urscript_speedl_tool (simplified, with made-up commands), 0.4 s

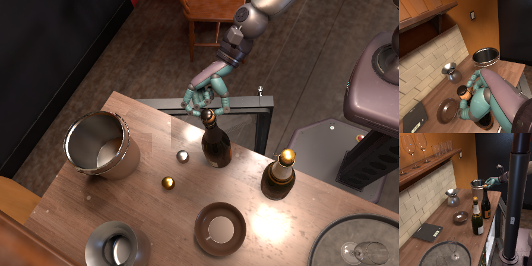R -72 633 299, 2 56 -83, -100 8 3, 21, tips 16 22 107, 17 70 107, 6 46 63, -10 43 56, -22 42 51. Camera 1855, -13 92 38, 99 14 0

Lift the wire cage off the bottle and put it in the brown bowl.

speedl(in_tool([0.009, -0.001, -0.009, 0.00, 0.00, 0.00]), a=5)
rq_move(240)
set_thumb([0.000, 0.000, 0.000])
set_index([0.000, 0.000, 0.000])
set_middle([0.000, 0.000, 0.000])
set_ring([0.000, 0.000, 0.000])
set_little([0.000, 0.000, 0.000])
